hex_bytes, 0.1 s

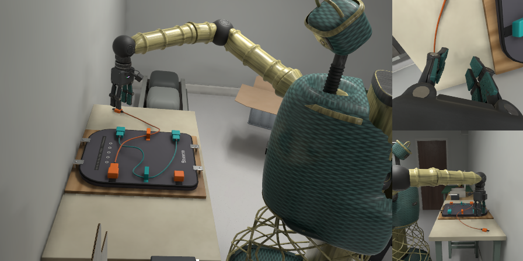R -223 685 1405, -2 100 1, -56 -1 -83, 50. Camera 781, 6 49 87, 99 -12 0

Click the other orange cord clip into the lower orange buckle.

7727318737F77F87628E8
